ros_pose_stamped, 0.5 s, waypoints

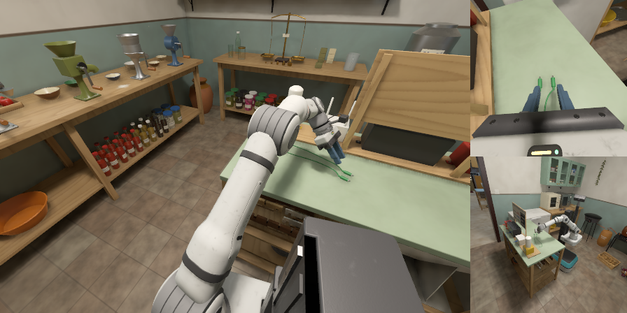R -307 -567 899, -63 31 -71, 46 89 -1, 33. Base. Head -75 40. Camera -54 68 1369, 20 -74 -64, -97 -26 0
pose: {position: {x: -0.3066, y: -0.5670, z: 0.8986}, orientation: {x: -0.220, y: -0.898, z: -0.083, w: 0.371}}
gripper: {position: 0.0333}
base: {forward: 0.0000, left: 0.0000, turn_left: 0.000}
head: {pan: -1.308, tilt: 0.700}

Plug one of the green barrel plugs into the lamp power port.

pose: {position: {x: -0.3343, y: -0.5399, z: 0.8363}, orientation: {x: -0.224, y: -0.896, z: -0.083, w: 0.374}}
head: {pan: -1.305, tilt: 0.699}
